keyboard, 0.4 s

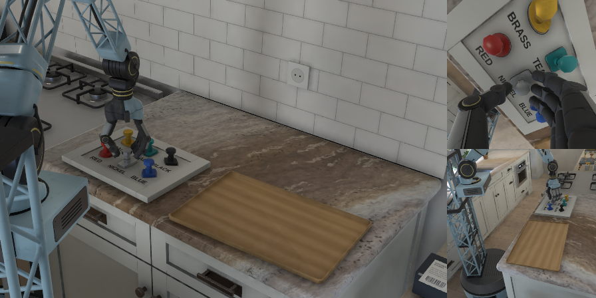R -277 928 1721, 0 100 -1, 96 0 29, 37, tips 0 -31 176, 30 29 178, 0 29 178, -30 28 178. Camera 1913, 1 47 88, 100 -2 0

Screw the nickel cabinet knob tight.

> d1 s1 q46 x1
